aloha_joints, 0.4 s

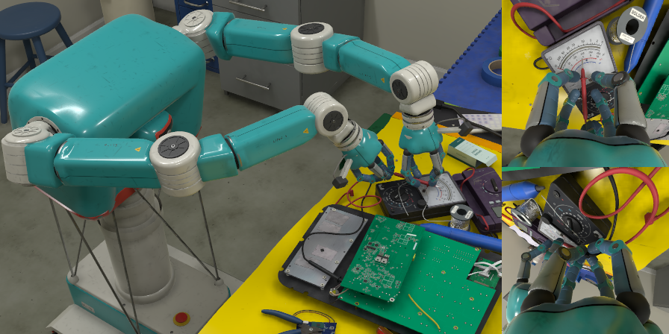R joints 109 7 -65 42 77 -62 -74, 647 152 69, 44 41 -80, -69 72 0, 2, tips 0 -5 123, 14 0 119, 0 10 123, -6 0 124. L joints 107 30 -70 30 -92 86 -2, 718 189 63, 23 -5 -97, 88 -42 23, 29, tips 0 21 123, 20 0 124, 0 -21 123, -21 0 123. Torso joints 197. Camera 1093 -871 1010, -47 61 -64, 82 57 -6
[1.859, 0.518, -1.226, 0.525, -1.609, 1.493, -0.037, 0.23, 0.000, 0.021, 0.123, 0.020, 0.000, 0.124, 0.000, -0.021, 0.123, -0.021, 0.000, 0.123, 1.902, 0.115, -1.134, 0.737, 1.348, -1.076, -1.288, 0.01, 0.000, -0.005, 0.123, 0.014, 0.000, 0.119, 0.000, 0.010, 0.123, -0.006, 0.000, 0.124, 0.197]

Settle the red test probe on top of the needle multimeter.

[1.857, 0.520, -1.227, 0.528, -1.610, 1.492, -0.030, 0.11, 0.000, 0.013, 0.123, 0.011, 0.000, 0.124, 0.000, -0.013, 0.123, -0.013, 0.000, 0.123, 1.901, 0.115, -1.134, 0.737, 1.348, -1.076, -1.288, 0.00, 0.000, 0.007, 0.116, 0.010, 0.000, 0.117, 0.000, -0.007, 0.113, 0.013, 0.000, 0.112, 0.197]
